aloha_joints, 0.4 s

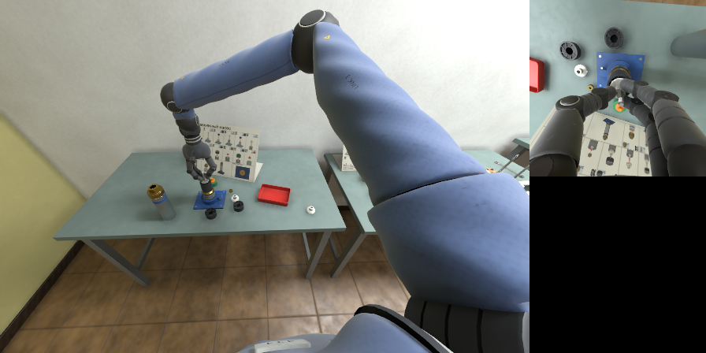R joints 110 9 -117 88 -68 21 93, 807 72 171, -1 -1 -100, 24 97 -1, 3, tips 0 -14 177, 15 12 178, -15 12 179. Torso joints 643. Base. Head -16 41. Camera 139 -26 706, 72 -21 -66, -28 -96 0
[1.928, 0.149, -2.037, 1.536, -1.180, 0.366, 1.619, 0.02, 0.000, -0.014, 0.177, 0.015, 0.012, 0.178, -0.015, 0.012, 0.179, 0.643, 0.000, 0.000, 0.000, -0.281, 0.716]

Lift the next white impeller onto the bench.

[1.982, 0.156, -2.001, 1.534, -1.231, 0.417, 1.604, 0.00, 0.000, -0.008, 0.174, 0.015, 0.008, 0.176, -0.015, 0.005, 0.176, 0.643, 0.000, 0.000, 0.000, -0.278, 0.717]
